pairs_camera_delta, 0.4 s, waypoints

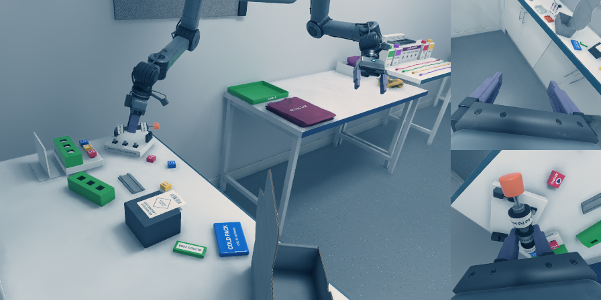R -344 -85 1292, -35 85 39, 25 49 -84, 32. L 558 -241 1353, -14 92 -37, -98 -17 -6, 94. Base. Camera 1613, 8 -87 -49

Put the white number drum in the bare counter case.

R: position x=-10 y=-27 z=+41 rotation rx=-1.8 ry=+20.4 rz=+14.7 grip=-32 | L: position x=+0 y=+0 z=+0 | base forward=+0 left=+0 turn_left=+0.0
